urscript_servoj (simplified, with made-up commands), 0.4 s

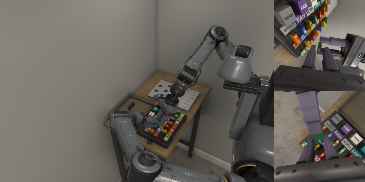R joints 132 40 -120 131 -48 3 -44, 441 -89 124, 33 34 -88, 71 -71 -1, 28. L joints 101 15 -108 72 -42 73 -49, 469 -60 134, -62 -62 -47, -34 -33 88, 22. Torso joints 382. Base. Camera 228 615 948, 33 -70 -64, -92 -38 -7
right: servoj([2.2996, 0.7053, -2.0988, 2.2787, -0.8310, 0.0528, -0.7719])
right: rq_move(179)
left: servoj([1.7630, 0.2700, -1.8874, 1.2641, -0.7281, 1.2692, -0.8526])
left: rq_move(196)
set_torso([0.382])
set_base([0.000, 0.000, 0.0000])

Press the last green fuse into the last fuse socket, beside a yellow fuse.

right: rq_move(190)
left: servoj([1.7455, 0.2715, -1.8680, 1.2872, -0.7269, 1.2352, -0.8404])
set_base([0.000, 0.000, -0.0005])
